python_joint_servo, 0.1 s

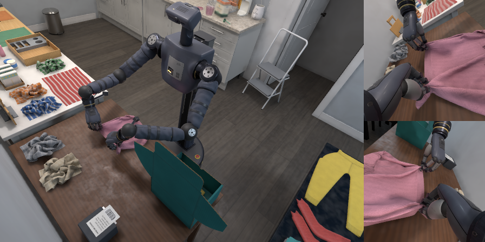R joints 43 21 -30 75 65 -82 -45, 595 -124 66, -5 2 -100, 35 94 0, 0, tips 14 39 125, 21 53 126, 4 53 126, -12 47 121, -28 49 110. L joints 49 19 -45 76 66 -72 -31, 590 48 65, -5 -2 -100, -39 92 1, 0, tips 15 -37 124, 22 -53 126, 1 -50 125, -13 -47 122, -27 -49 109. Torso joints 703. Base. Camera 958 757 1057, -56 -43 -71, -69 72 11
right.servo_j([0.757, 0.367, -0.523, 1.314, 1.136, -1.429, -0.778])
right.gripper.move(0.000)
right.move_thumb(0.014, 0.039, 0.125)
right.move_index(0.021, 0.053, 0.126)
right.move_middle(0.004, 0.053, 0.126)
right.move_ring(-0.012, 0.047, 0.121)
right.move_little(-0.028, 0.049, 0.110)
left.servo_j([0.853, 0.336, -0.788, 1.328, 1.155, -1.265, -0.544])
left.gripper.move(0.000)
left.move_thumb(0.015, -0.037, 0.124)
left.move_index(0.022, -0.053, 0.126)
left.move_middle(0.001, -0.050, 0.125)
left.move_ring(-0.013, -0.047, 0.122)
left.move_little(-0.027, -0.049, 0.109)
torso.move(0.703)
base.move(0.000, 0.000, 0.000)

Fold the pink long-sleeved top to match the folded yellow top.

right.servo_j([0.754, 0.390, -0.503, 1.399, 1.101, -1.439, -0.641])
right.move_thumb(0.021, 0.084, 0.099)
right.move_index(0.019, 0.027, 0.113)
right.move_middle(0.005, 0.039, 0.119)
left.servo_j([0.860, 0.350, -0.780, 1.410, 1.097, -1.280, -0.385])
left.move_thumb(0.021, -0.079, 0.100)
left.move_index(0.018, -0.026, 0.113)
left.move_middle(0.005, -0.039, 0.118)
